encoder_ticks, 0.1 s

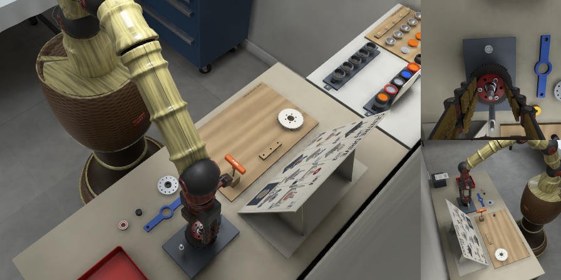R joints 20 31 26 70 0 52 78, 678 -230 100, 0 0 -100, -99 14 0, 50. Torso joints 245. Base. Camera 908 -507 1039, -34 45 -83, 79 61 1
2272,2404,2348,2844,2047,2637,2939,50,245,0,0,2048

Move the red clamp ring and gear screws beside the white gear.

2272,2400,2345,2844,2048,2645,2939,40,245,0,0,2048
